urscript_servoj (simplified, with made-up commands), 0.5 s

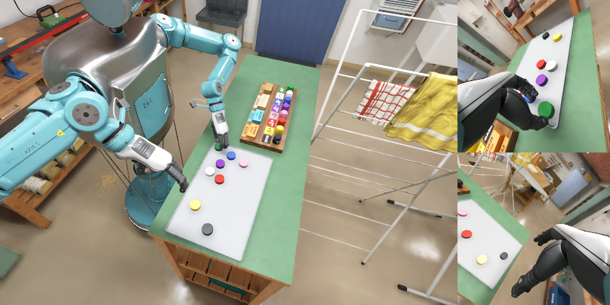R joints 111 89 -71 140 86 -87 51, 368 -330 308, 0 0 -100, 100 0 0, 96, tips 15 -12 123, 21 106 124, 4 106 125. L joints 74 39 -94 128 34 -62 54, 384 49 50, 0 0 -100, -71 71 0, 49, tips 15 -15 124, 24 -79 125, 7 -79 125. Torso joints 301. Base. Camera 602 -576 797, -17 60 -78, 95 32 4
right: servoj([1.9312, 1.5549, -1.2399, 2.4368, 1.5015, -1.5214, 0.8823])
right: rq_move(0)
right: set_thumb([0.015, -0.012, 0.123])
right: set_index([0.021, 0.106, 0.124])
right: set_middle([0.004, 0.106, 0.125])
left: servoj([1.2849, 0.6892, -1.6462, 2.2334, 0.6012, -1.0751, 0.9355])
left: rq_move(126)
left: set_thumb([0.015, -0.015, 0.124])
left: set_index([0.024, -0.079, 0.125])
left: set_middle([0.007, -0.079, 0.125])
set_torso([0.301])
set_base([0.000, 0.000, 0.0000])

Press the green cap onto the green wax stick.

left: servoj([1.2200, 0.6771, -1.6706, 2.1779, 0.5276, -1.0344, 0.9294])
left: rq_move(154)
left: set_thumb([0.015, -0.021, 0.124])
left: set_index([0.024, -0.073, 0.125])
left: set_middle([0.007, -0.074, 0.125])
